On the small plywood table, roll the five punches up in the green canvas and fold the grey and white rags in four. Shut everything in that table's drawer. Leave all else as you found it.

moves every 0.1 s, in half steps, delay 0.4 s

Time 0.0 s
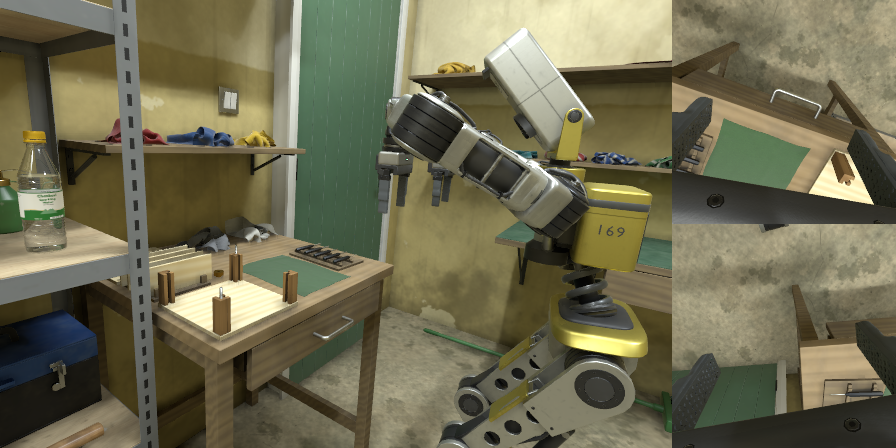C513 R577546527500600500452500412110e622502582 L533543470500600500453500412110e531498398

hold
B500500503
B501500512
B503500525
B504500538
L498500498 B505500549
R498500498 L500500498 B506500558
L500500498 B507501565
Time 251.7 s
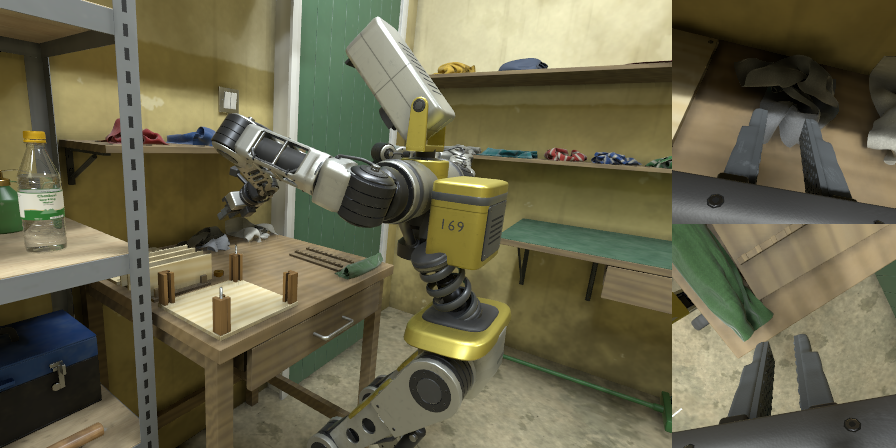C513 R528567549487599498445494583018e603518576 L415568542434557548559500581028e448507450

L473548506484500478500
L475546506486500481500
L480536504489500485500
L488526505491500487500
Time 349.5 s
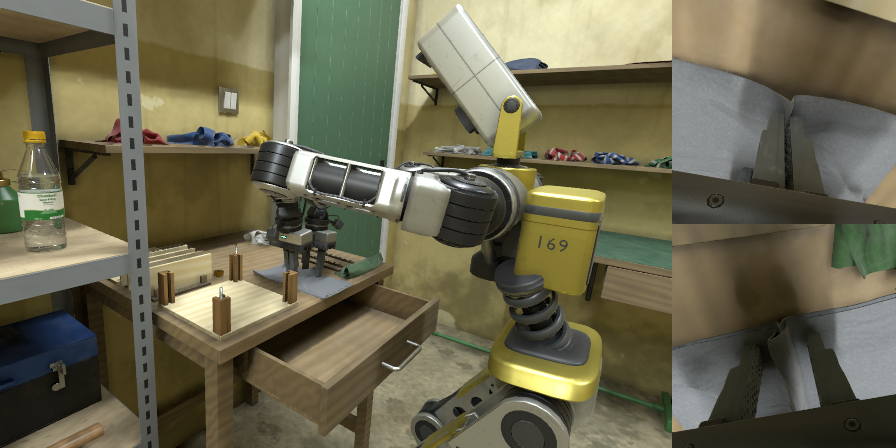C513 R486599505495600493583500444035e556530531 L474594487507599509417501556002e474518413

R500506500500500500491
R500506500500500500495
hold
hold
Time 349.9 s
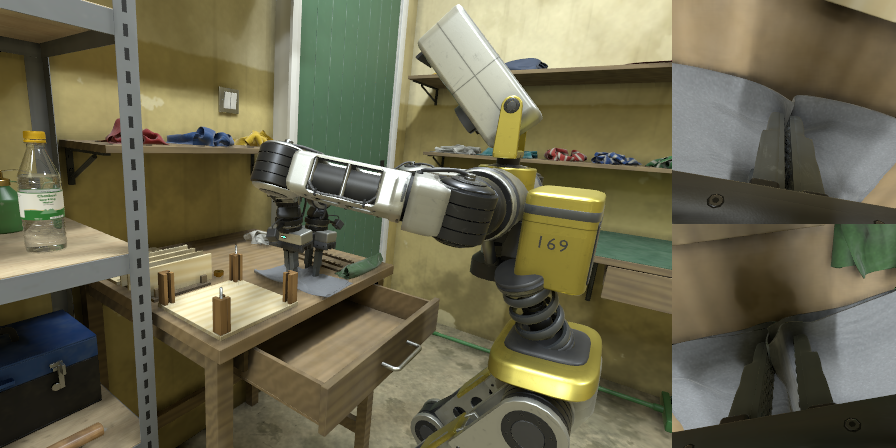C513 R486599505495600493583500444010e556530531 L474594487507599509417501556002e474518413

hold
hold
hold
hold
hold
hold
hold
hold
hold
hold
hold
hold
hold
hold
R500508500
hold
R500506500
hold
hold
hold
hold
hold
hold
hold
hold
hold
hold
hold
hold
hold
hold
hold
hold
hold
R500508500
hold
R500506500
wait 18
R500500500 L498498500
R500494500498500500500 L498494500
R500482500 L498488500
R500470500498500502500 L500484500
R502462498 L502474500
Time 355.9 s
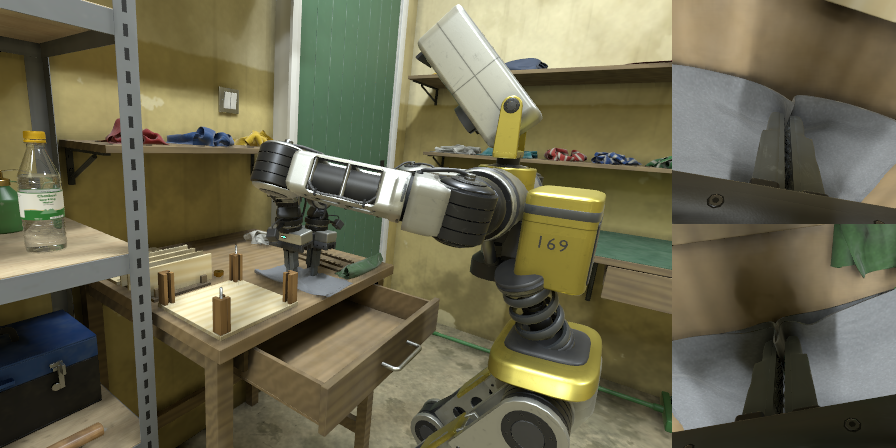C513 R486599505495600493583500444004e556530531 L474594487507599509417501556002e474518413

R504458498498500502500 L504466498
R504454498 L504460498502500498500
R506454497 L506456499
R506454497498498500500 L506456497502500498500
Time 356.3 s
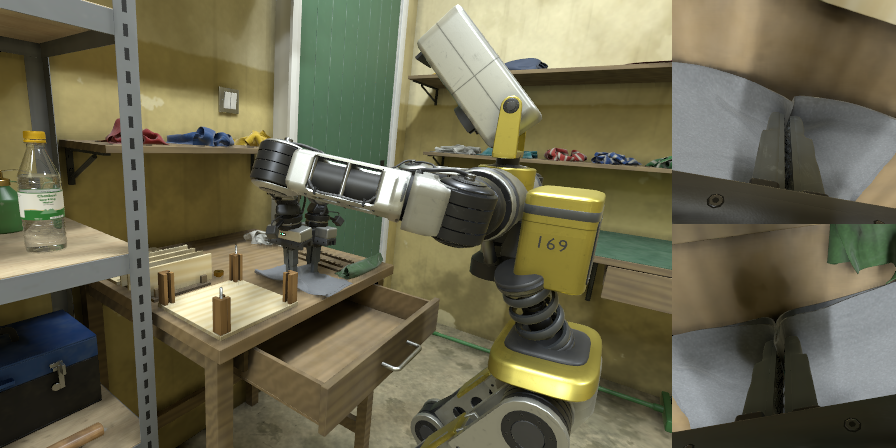C513 R486593505494599492583500444004e557527532 L474590487507599509417501556002e474517413

R508456497 L509456495502500498500
R511456495 L511456495502500496500
R515458493 L513458493
R519462492498500502500 L519462492502500498500
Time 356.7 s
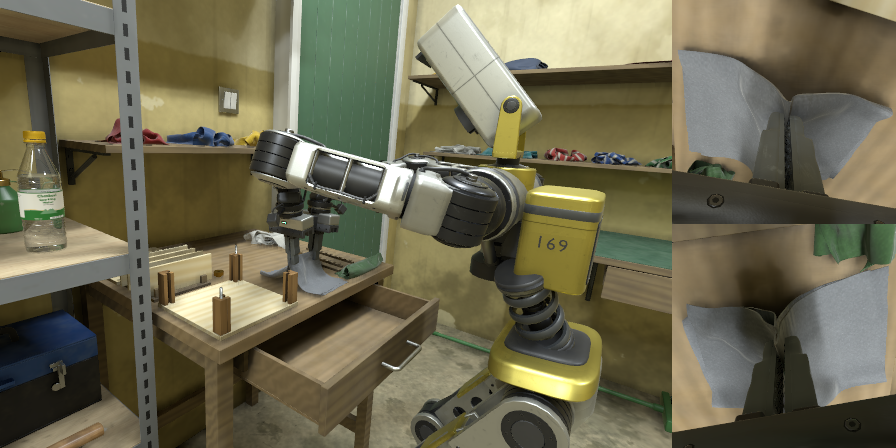C513 R487584504494599491583500444004e559522533 L475582487508599511417501556002e474512410

R521464492 L523462490504500498500
R523462490 L523462490504500496500
R523464490 L523464490
R521468490 L523470492502500498500
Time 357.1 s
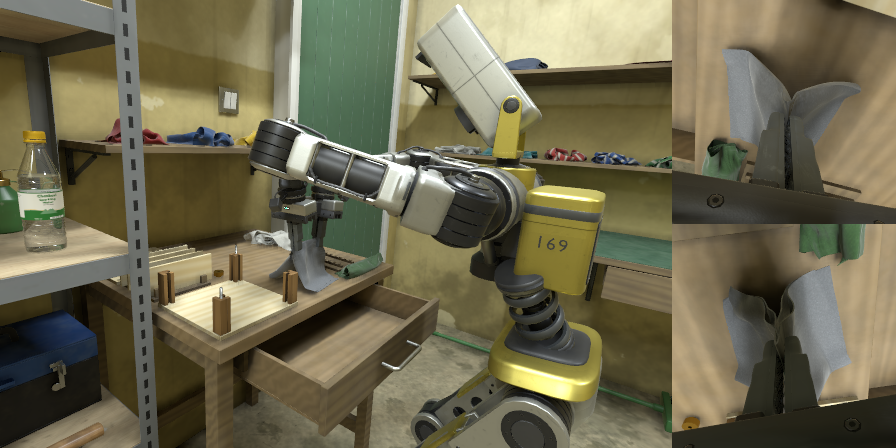C513 R490574503493599489583500445004e561518535 L478572485510599513417501556002e475508407

R519474492498500500500 L519474494502500498500
R514480495 L513480493
R510488497 L509486495500500498500
R504494498
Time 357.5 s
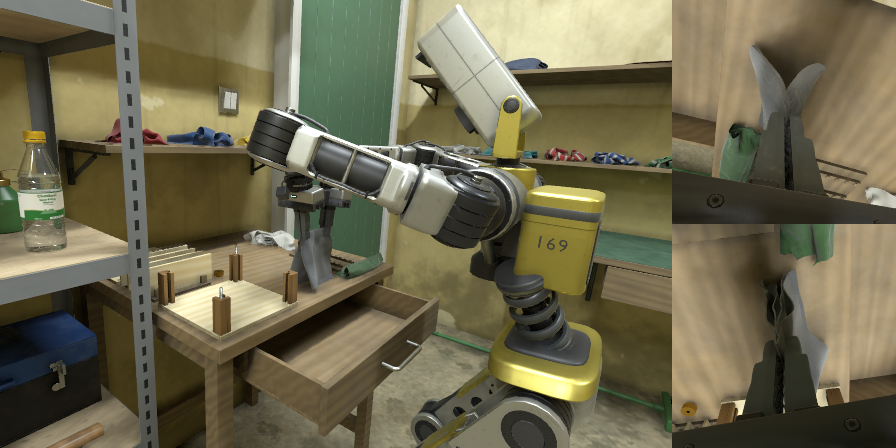C513 R495567501493599489583500445004e565514537 L483565483511598515417501556002e475505403

L502498500
R500500500
hold
hold
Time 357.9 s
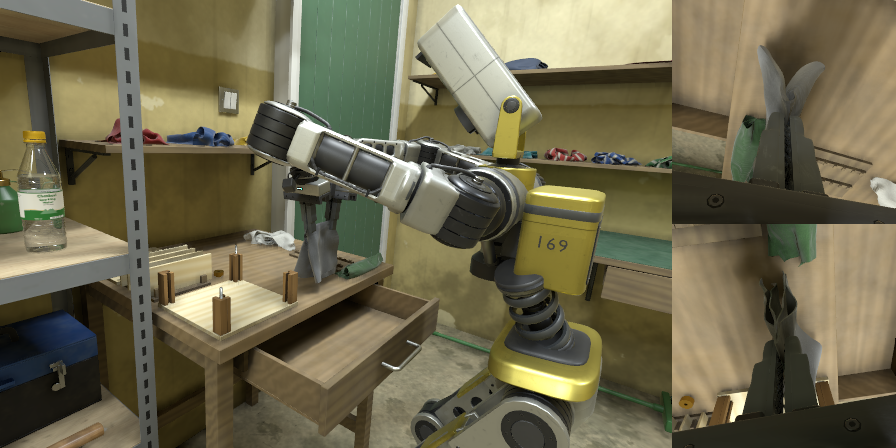C513 R498564500492599488583500445004e566512538 L485561482513598516417501556002e475504401

hold
hold
hold
hold
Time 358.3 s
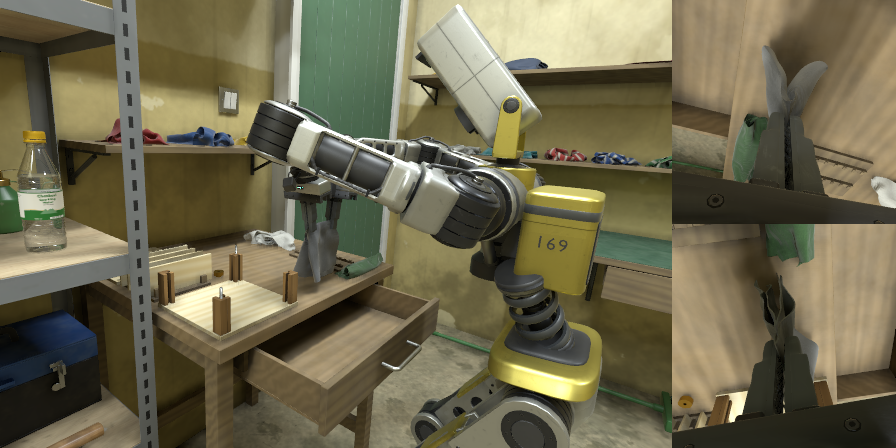C513 R498563500492599488583500445004e566512538 L485561482513598516417502556002e475503402

hold
hold
hold
hold
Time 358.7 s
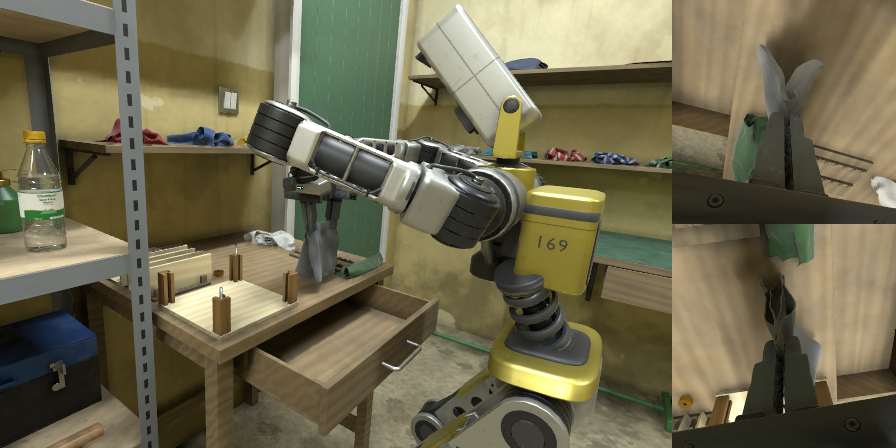C513 R498563500493599488583500445004e566512538 L485561482513598516417502556002e475503402

hold
hold
hold
hold
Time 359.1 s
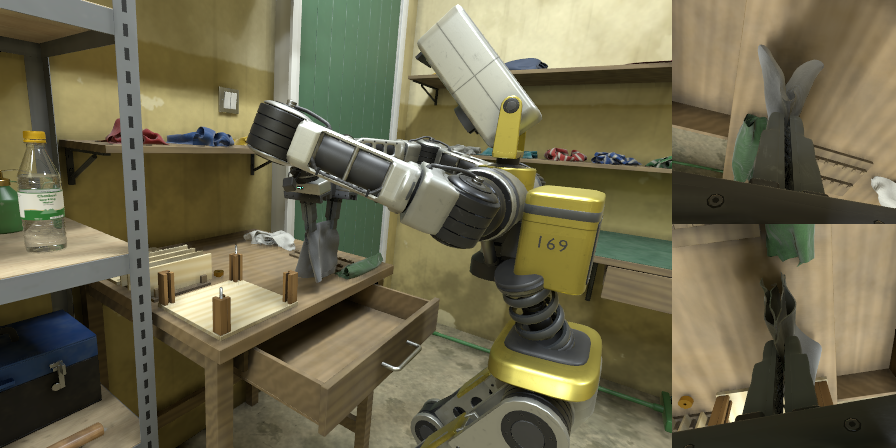C513 R498563500493599488583500445004e566512538 L485561482513598516417502556002e475503402

hold
hold
hold
R494500503502502504500 L494500503502500502500
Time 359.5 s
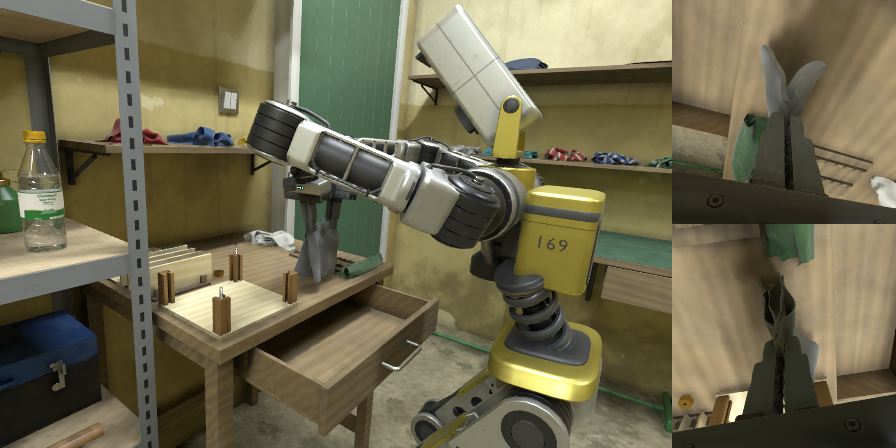C513 R498563500493599488583500445004e566512538 L485561482513598516417502556002e475503402

R485500509503502506500 L485502509503500506500
R476502516505502509500 L477502514505498509500
R468502519507504511500 L468502519507498511500
R462504523507504513500 L460504524509498515500
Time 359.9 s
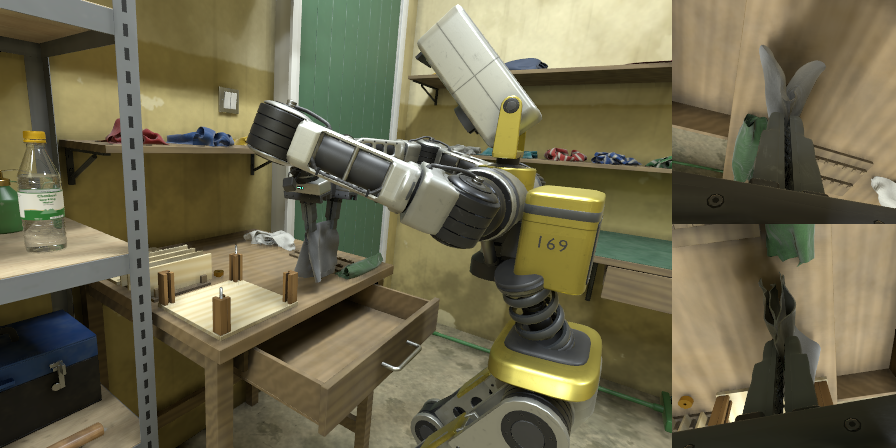C513 R497563500492599488583500445004e567512538 L485561482512598516417501556002e475503402

R455502528509506517500 L453504528510498517500
R451504530510506517500 L451504532510498517500
R451502530510506517500 L451504530510500517500
R451502530510504517500 L451504530510500519500
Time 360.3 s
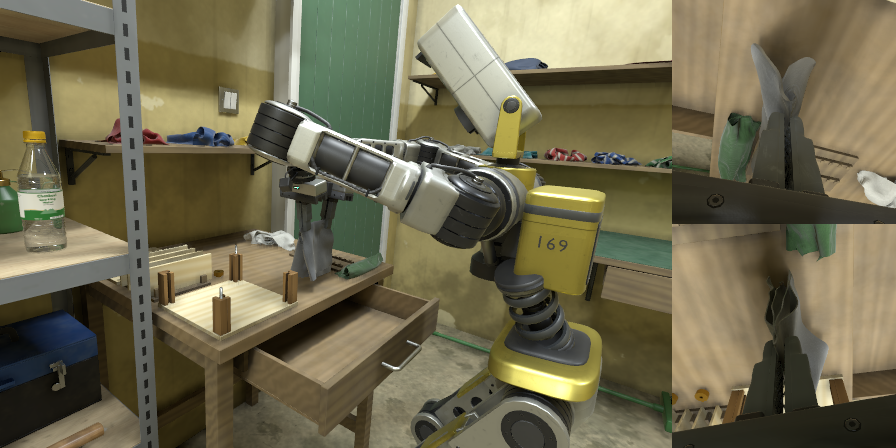C513 R492564504485599493582508443004e565512537 L479561486505598520417493555002e475504403

R453504530510506519500 L453502530510498519500e505496512
R457506526510506519500 L457504526510498517500
R466508519509506517500 L466508521510498517500
R488518505 L487522507
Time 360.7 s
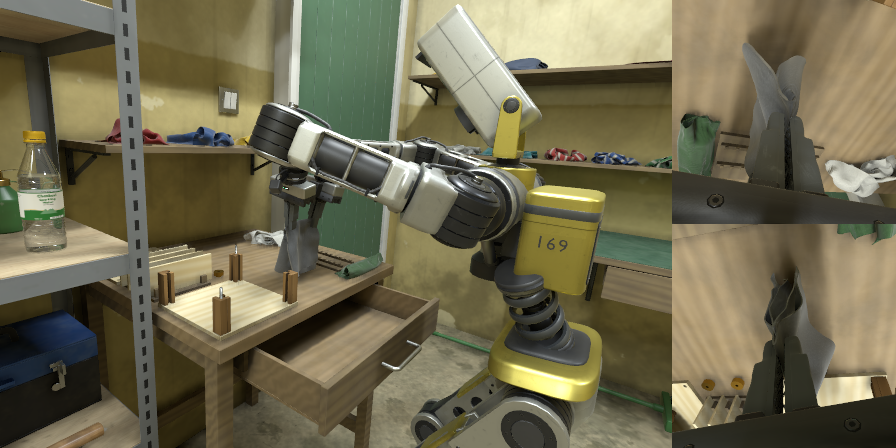C513 R481564510473596501577522441004e563513536 L469562492493596528418478554002e476504405

R509530491500500500500 L509532493500500500500
R526538482 L524538480496502496500
R532540475496498496500 L533538473497502494500
R539536471492498495500 L539536471497500494500
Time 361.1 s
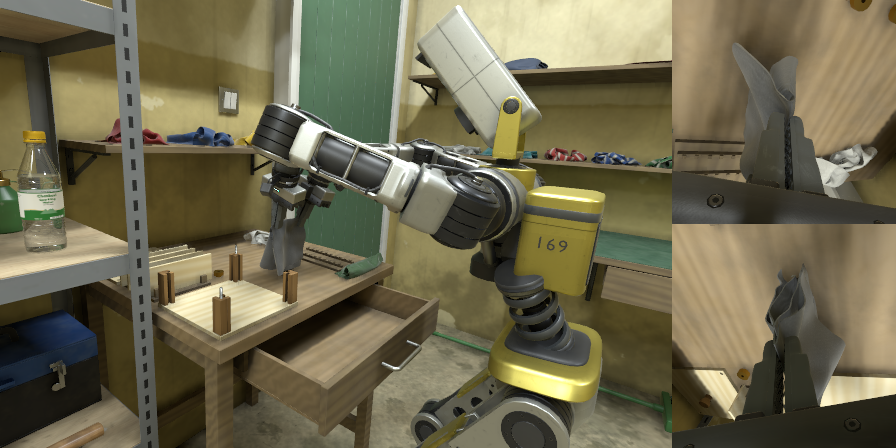C513 R473566515461592508571535439004e562515535 L461564497480592534421464551002e476505407

R541534470491498493500 L541534470497500492500
R543534470491498493500e515508513 L543534470497502490500
R543532468493498493500e513506511 L541532468497502490500
R543530468492498495500e513508511 L541532468497502490500
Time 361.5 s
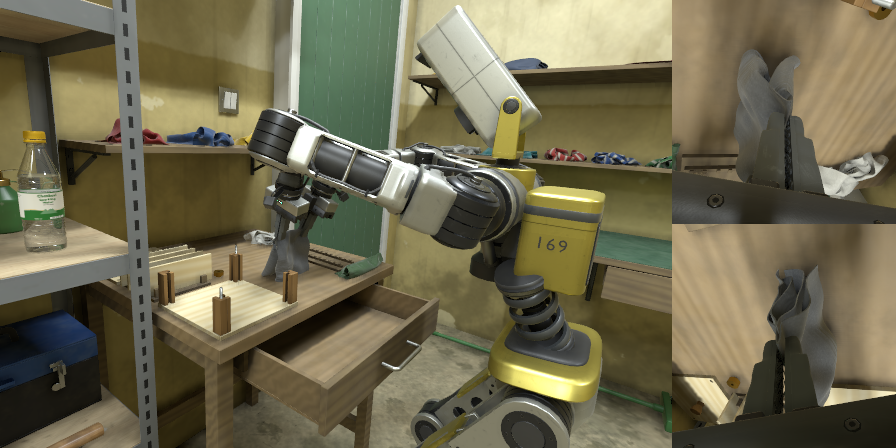C513 R479574510464593506573532440004e565517538 L466572493484593533421468552002e475507404

R543532468492498495500 L543530468497502490500
R541530470492498495500 L543530468497502492500
R541530470493498493500 L541530468495502493500
R541528470493498493500 L539528471495502493500
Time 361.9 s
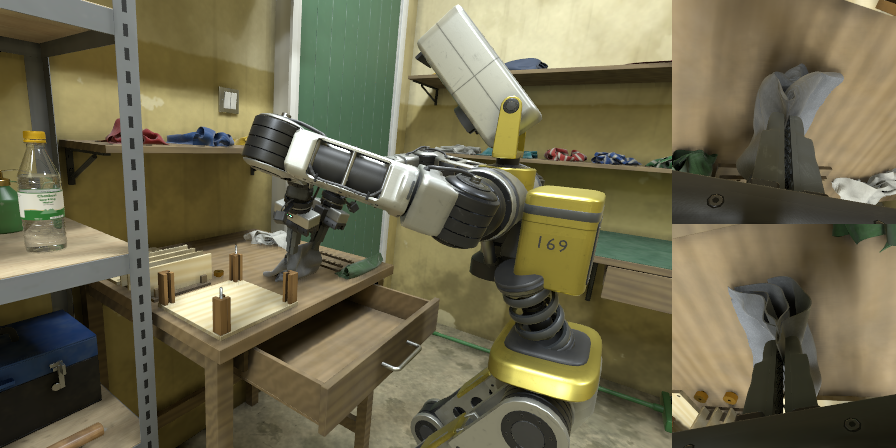C513 R488581504468595500575525439004e568519541 L475579486490595531419475553002e473509399

R539526471492498495500e513548511 L537526473497502494500e499504492
R535524473494498495500e517592512 L534524475499502494500e499502492
R530522479494500495500e516600503 L530520477497502494500
R524516482496500498500e516580499 L526516480
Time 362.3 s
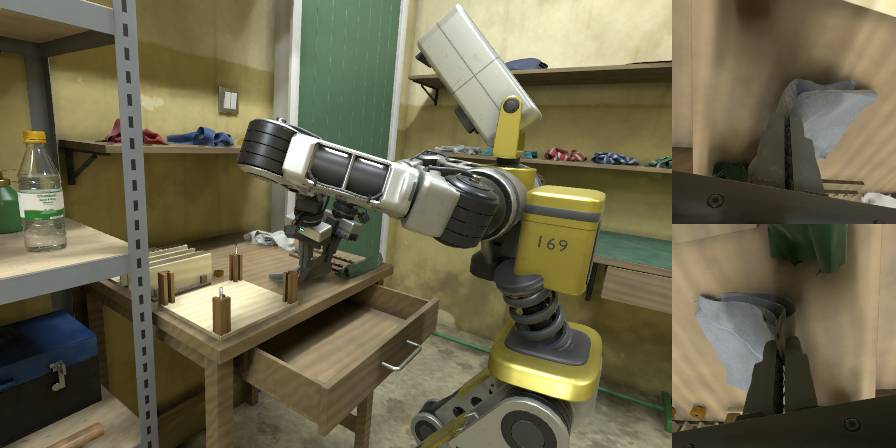C513 R498588496472596493577518439004e570522543 L485586479497596527419482555002e473511396

R517512486e509554495 L519512486498500496500
R511508493498500498500e504528496 L511508493
Re504510500 L504504496
hold
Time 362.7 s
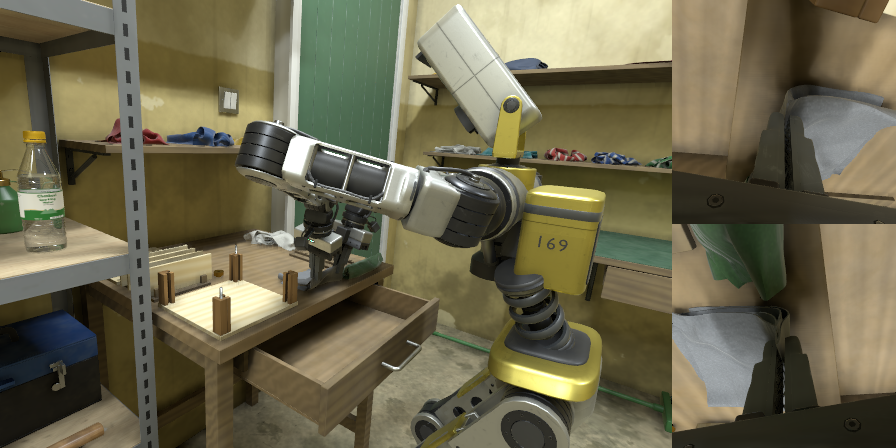C513 R504593492474596490578514439004e574541544 L492590474501597526419486557002e472512395

hold
R502500498 L500500500
R504502496 L504502496
R509502493498498500500e506516499 L509502493498500498500
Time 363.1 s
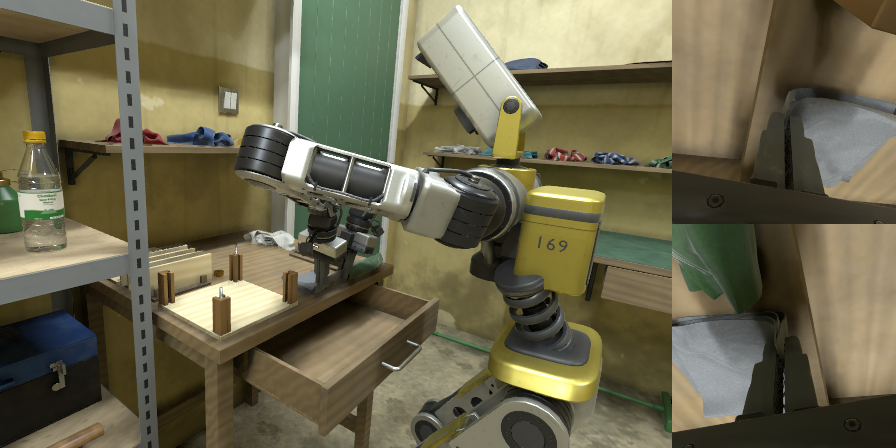C513 R506594490475596488578513439004e574544544 L494592473502597526419487557002e472512394

R513504489e508528497 L513504489
R519506488496500498500e511534495 L517506488498502496500
R524508484494500497500e514538495 L524508482499502494500
R526510480494498497500e515544491 L528510480499502494500
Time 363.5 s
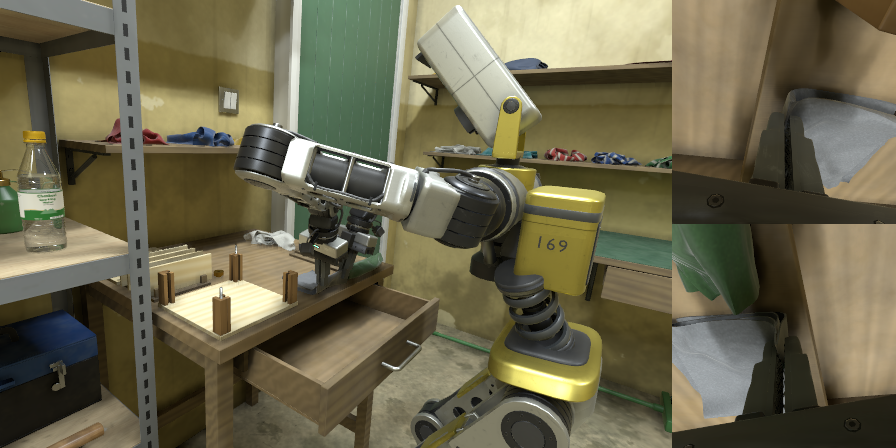C513 R508594489476596488578512439004e575546543 L495592472503597525418488557002e472512394

R528514478494498497500e515542491 L528514480497502494500
R526516480494498497500e515536491 L524516480497502494500
R522520484494498495500 L522522482
R517524486494498497500 L519526486498502496500e495528493
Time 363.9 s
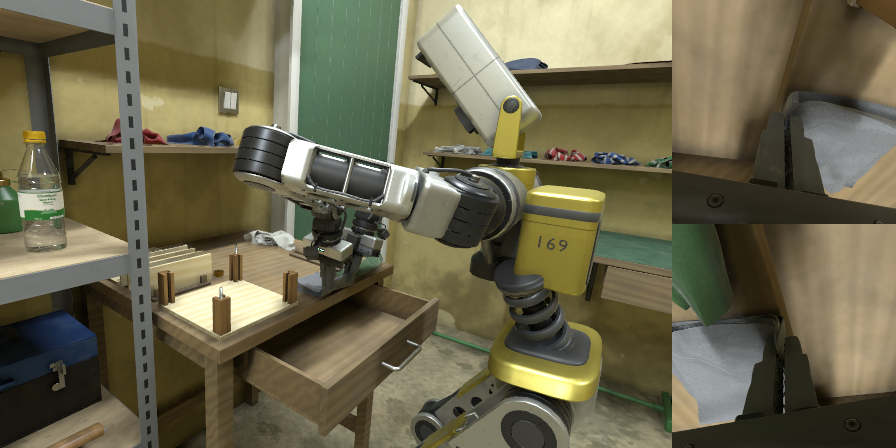C513 R512596486477596484579509439004e578554542 L499594468507597524419491558002e472513393

R517530486494498497500 L517528488497502494500e493550489
R517532488494498497500 L515530487e493554485
R515530489494498497500 L515530489498500496500e497546492
R517530488494500497500 L517530490498502496500e497542492
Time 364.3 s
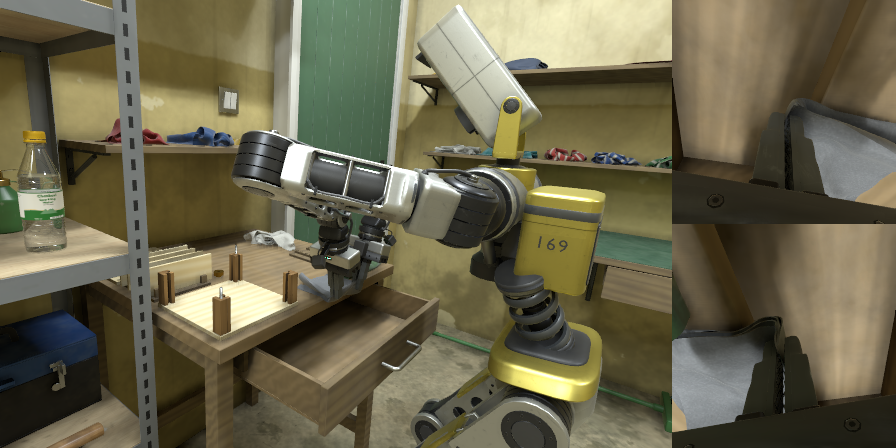C513 R517601482479596479580504440004e581560541 L505599464511597522419496559002e471517392

R517530488496500498500 L517530488498502496500e501556486
R517528488 L517530486e504572476
R517528488 L517528486e508574475
R519528486 L519528488e512570479
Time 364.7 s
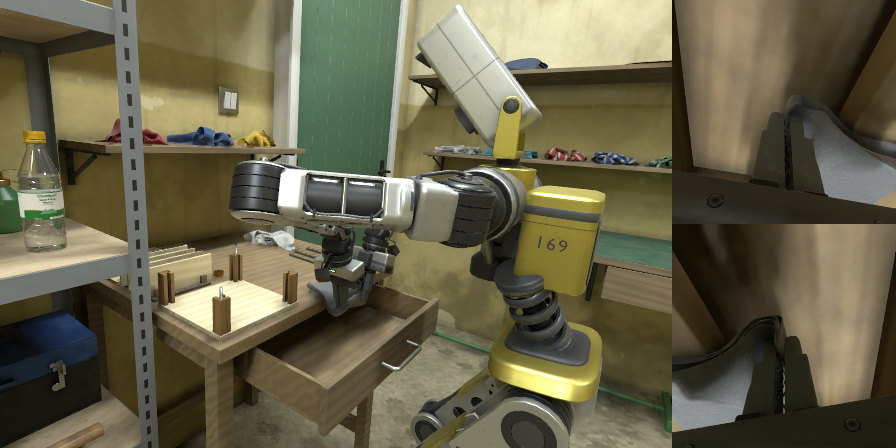C513 R521607480481595476580501441004e584564541 L508605462514597521420499560002e470528390

R519526486e515524489 L517528486e514564479
R517526486e517530488 L517526486e516556479
R515524487e515526487 L515522487e513544485
R513518491e513518491 L513520491e513532489
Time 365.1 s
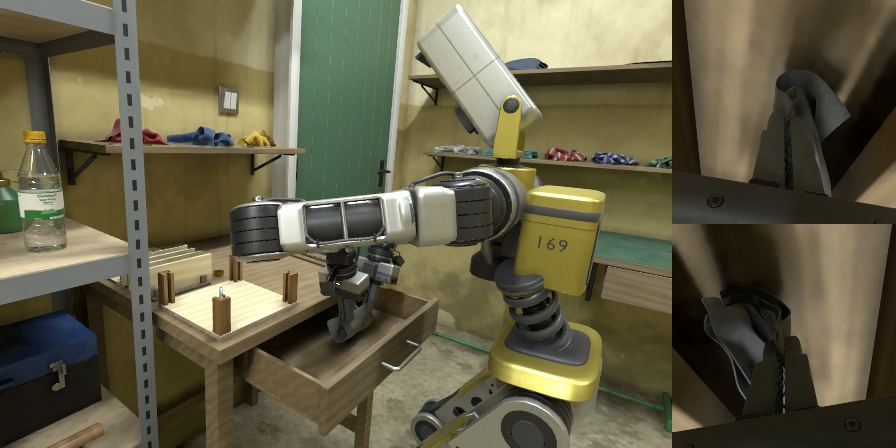C513 R524613477482595475581500441004e587567540 L512611459515597520420500560002e472543385

R511514493e511512493 L511514493e509524491
R507510495e507510495 L509510495e507516495
hold
hold
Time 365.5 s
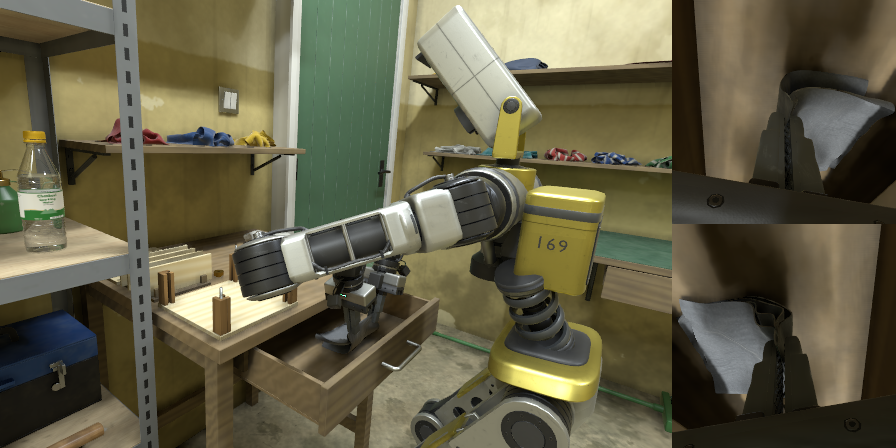C513 R528618474482595475580500441004e590572537 L515616457515597520420500560002e475553381

R500500500
hold
R502502500 L502502500
R504504498 L504504496
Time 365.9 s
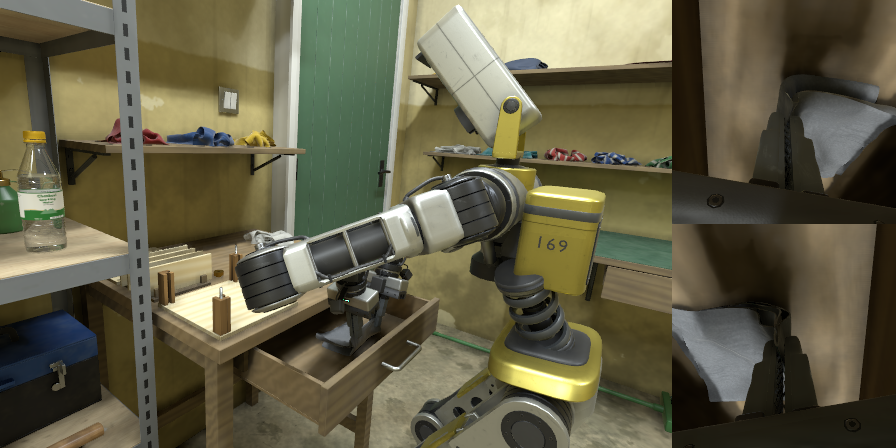C513 R529619474482595475581500441004e591574536 L516617456515597520420500560002e476555381

R507506495 L507508495e507514493
R509510491e511514491 L509512491e511522489
R513512489e515520487 L513516489e513524489
R515514489e515520487 L515518489e513524489
R515514489e513516489 L513518489e513522489
R511512491e511512493 L511514491e509516491
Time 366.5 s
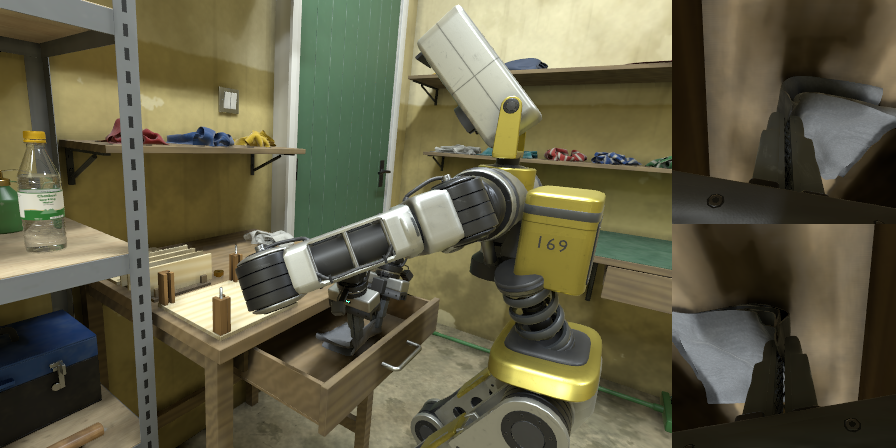C513 R530620473482595475580500441004e592575536 L517618455515597520420500560002e477557380

R509508493e507510495 L509510493e507512493
R504504496
hold
hold
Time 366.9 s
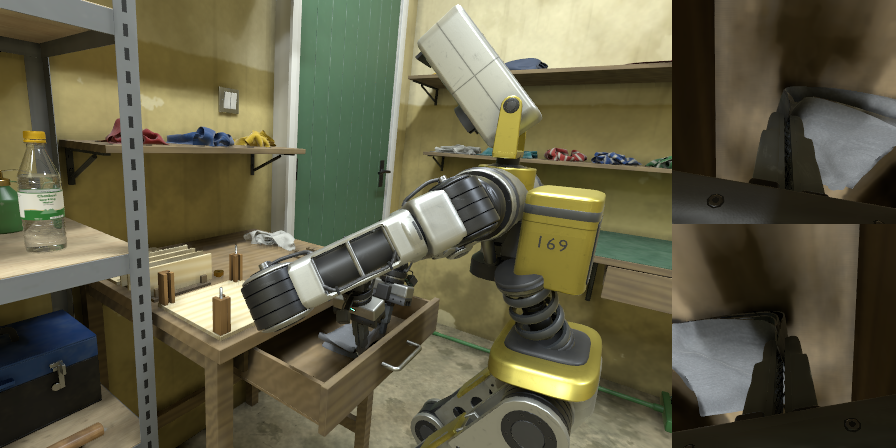C513 R533623470482595475580500441004e595579533 L520622453515597520420500560002e480562377

R500500500500500500512 L500500500500500500512
hold
hold
hold
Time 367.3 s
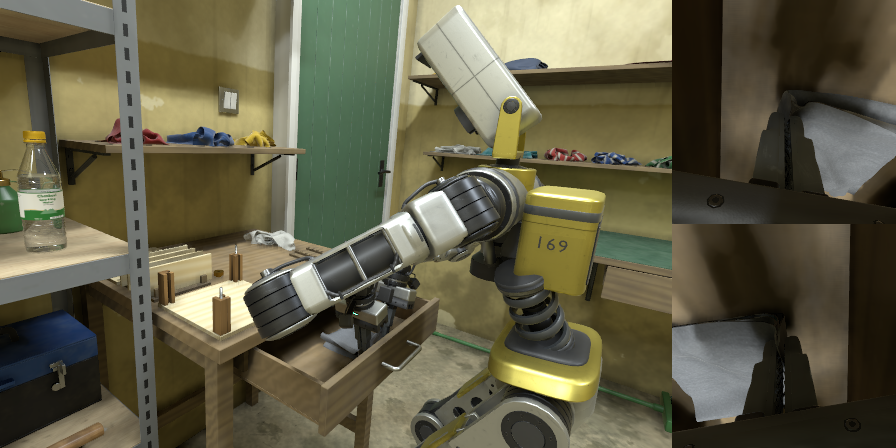C513 R534624470482595475581500441004e595579533 L521623452515597520420500560002e480563377

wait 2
R504500498 L504500498
R509498495e509508493 L509498495e509510493
R513496489e513516487 L513496489e515520487
R515492487e514520483 L515494487e517522486
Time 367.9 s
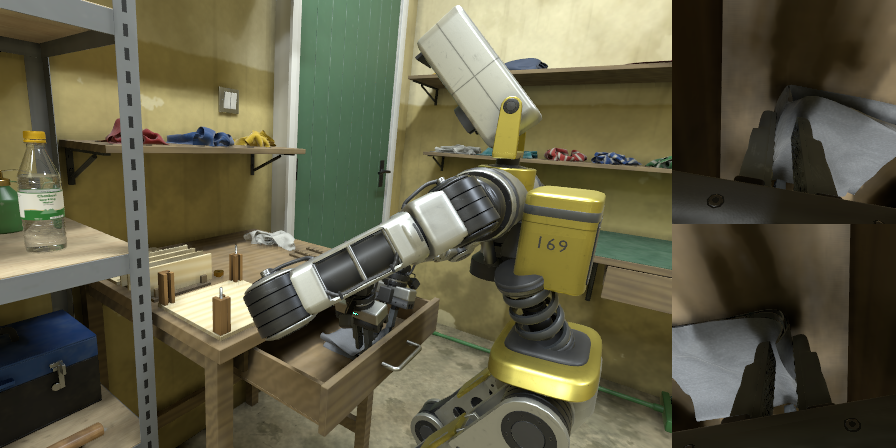C513 R534624470482595475581500441016e595579533 L521623452515597520420500560014e480563377

R517488488e514520483 L517490488e517522488
R515482489e510518483 L515484489e515520487
R509474491e503514484 L511476493e511514493
R502468496e497510488 L502468498e506508499
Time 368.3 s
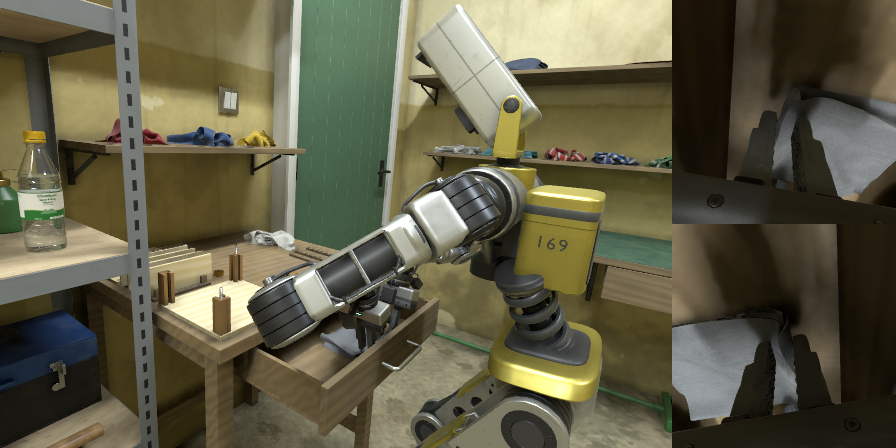C513 R537623468482595475580500441016e598582531 L524622450515597520420500560014e483566375

R498466502e493504493 L498466504e502504504
R493468505e488500497 L495468506e497500508
R491468507e486498499 L491468507e495496510
R489468509e484496501 L489468509e493496511
